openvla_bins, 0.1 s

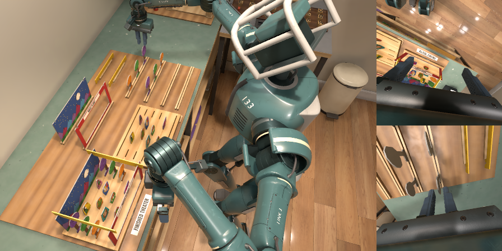R -217 -395 1372, -4 59 81, -96 -24 13, 19. L -58 181 751, -4 58 81, -1 81 -58, 110. Base. Camera 1046, 4 -58 -81

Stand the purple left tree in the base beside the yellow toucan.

128 133 135 128 128 128 44 128 128 128 128 128 128 255 128 128 128
